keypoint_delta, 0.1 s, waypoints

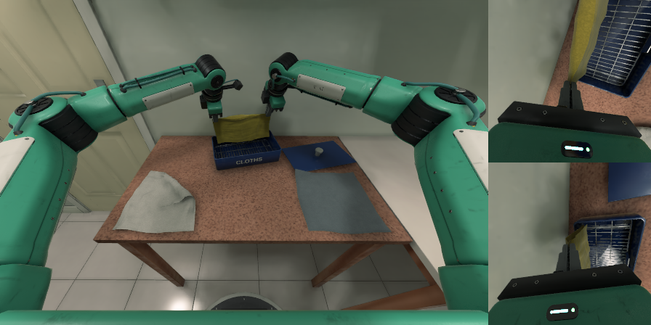R 103 323 654, -9 91 41, 20 42 -88, 2. L -117 323 607, -9 91 41, 20 42 -89, 2. Base. Head 0 43. Camera 495, 0 68 73, 100 0 0

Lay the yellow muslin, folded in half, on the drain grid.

R500516505500503497498499505 L498516505500499506502502498 B500500500
